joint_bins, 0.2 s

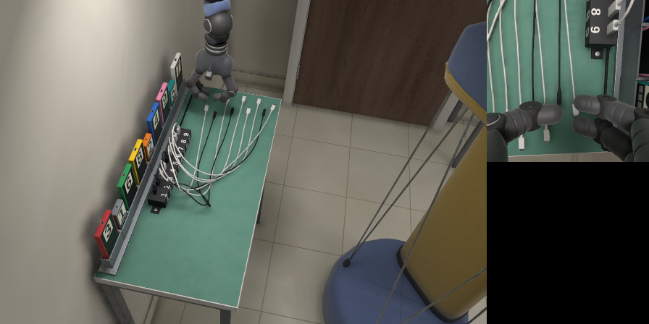R joints -2 73 -18 105 -67 -21 140, 529 -625 883, 11 3 -99, 78 -62 7, 11, tips 0 -18 158, 15 16 160, -15 16 160. Torso joints 929. Base. Camera 896 324 1889, -28 -54 -79, -91 41 4

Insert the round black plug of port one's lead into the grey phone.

144 120 118 118 108 125 126 20 128 128 128 128 128 128 128 128 128 128 128 128 128
